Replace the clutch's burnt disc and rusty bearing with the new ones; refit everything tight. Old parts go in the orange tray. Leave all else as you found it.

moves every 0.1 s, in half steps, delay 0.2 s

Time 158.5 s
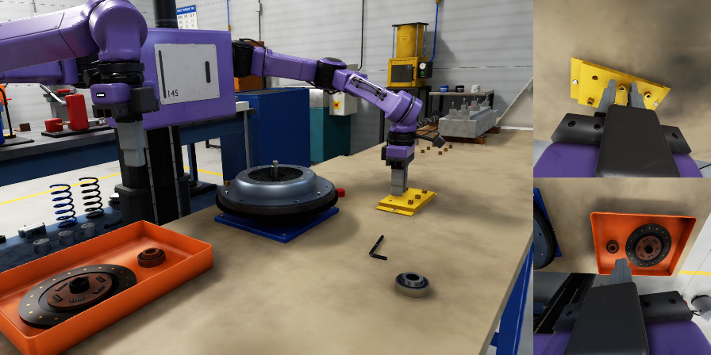C516 R443538407500600500457500410000e361494418 L583586495500600500553500585025e549510568

L500498500
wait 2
L500486500
L498468500e503492507
L494448497500496500500e505482509
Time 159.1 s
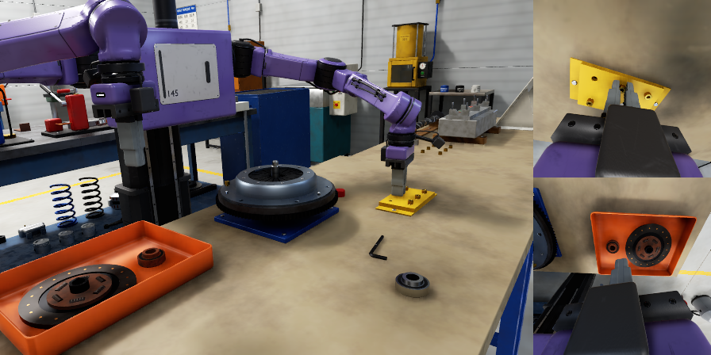C516 R443538407500600500456500410000e361494418 L583587495500600500553500585012e549510569

L490432496500490500500e504478515
L481410491500482502500
L470394487500474502500
L455390480500464500500
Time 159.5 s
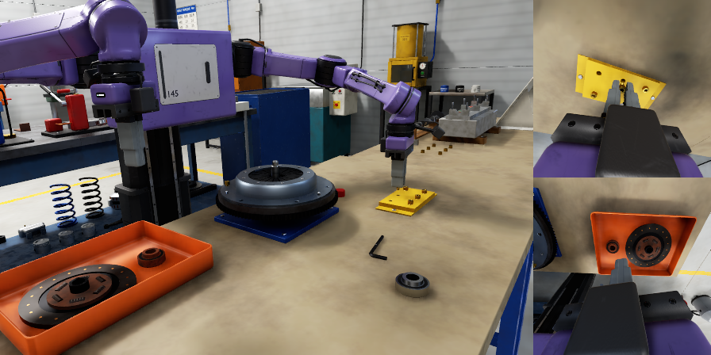C516 R443538407500600500456500410000e361494418 L582579494501600500551500586012e549507570

L436400473500456500500
L411430463502448502500e502460486
L388458453502442502500e499470471
L371484444502438502500e497478459
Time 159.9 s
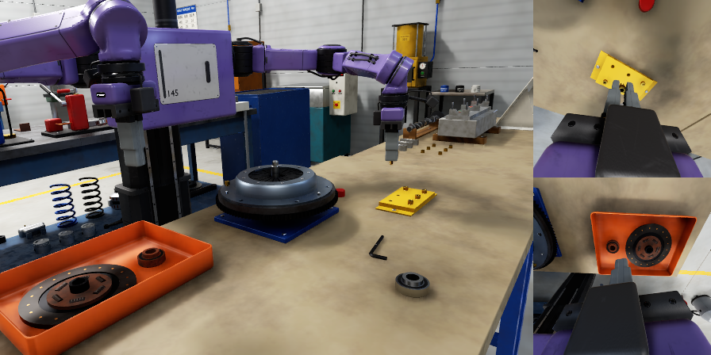C516 R443538407500600500457500410000e361494418 L573558490501600499529501596012e550496571

L364494441500434500500e494476448
L362500440500434500500e492478442
L360500440500432502500e487476433
L362500440500432502500e480470424
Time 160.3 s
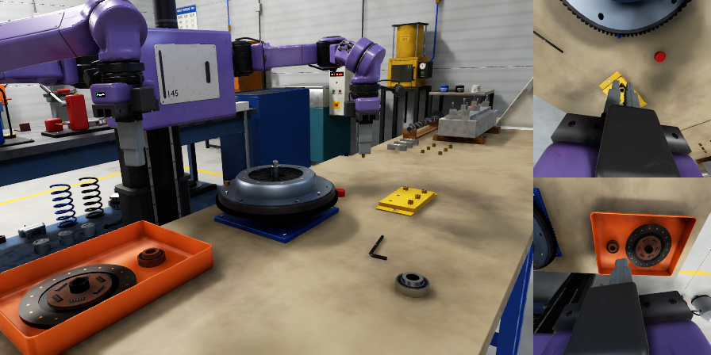C516 R443538407500600500456500410000e361494418 L553555482501600500496500600012e550493566

L362500440500432502500e473470416
L362500440500432500500e465470409
L362500440500434500500e457474406
L362500440500434500500e447472404
